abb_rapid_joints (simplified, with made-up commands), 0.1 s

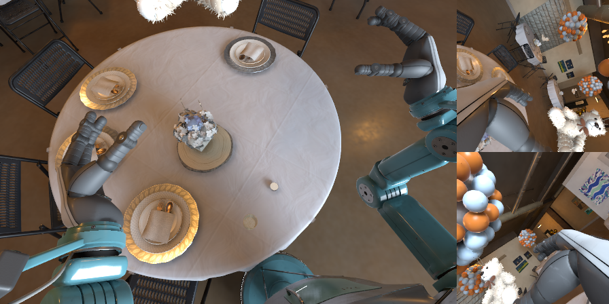R joints 72 -2 -7 117 13 -76 89, 553 -97 693, 56 82 12, 78 -57 25, 96, tips 15 -12 123, 21 106 124, 4 99 125. L joints 28 112 22 121 -105 48 -12, 471 344 707, 82 -55 17, -57 -71 41, 96, tips 15 12 123, 21 -106 124, 4 -106 125. Torso joints 306. Camera 278 218 951, 43 -8 -90, -22 -98 -2
T_ROB_R: MoveAbsJ [72.0,-1.6,-7.3,117.4,12.8,-76.1,88.8], v10, fine, tool0;
T_ROB_R: g_MoveTo 96.0;
T_ROB_R: Set_thumb [15.1,-12.0,123.1];
T_ROB_R: Set_index [20.6,105.6,124.2];
T_ROB_R: Set_middle [4.1,99.1,125.3];
T_ROB_L: MoveAbsJ [28.0,112.1,21.9,121.0,-105.1,47.9,-11.9], v10, fine, tool0;
T_ROB_L: g_MoveTo 96.0;
T_ROB_L: Set_thumb [15.1,11.9,123.1];
T_ROB_L: Set_index [21.2,-105.6,124.3];
T_ROB_L: Set_middle [4.1,-106.1,125.3];
Set_torso [305.8];

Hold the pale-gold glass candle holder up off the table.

T_ROB_R: MoveAbsJ [72.0,-1.5,-7.3,117.4,12.8,-76.1,88.8], v10, fine, tool0;
T_ROB_R: g_MoveTo 73.7;
T_ROB_R: Set_thumb [15.0,-12.0,123.1];
T_ROB_R: Set_index [15.5,105.6,124.2];
T_ROB_R: Set_middle [5.5,46.5,88.9];
T_ROB_L: MoveAbsJ [28.0,112.1,21.9,121.0,-105.1,47.8,-11.9], v10, fine, tool0;
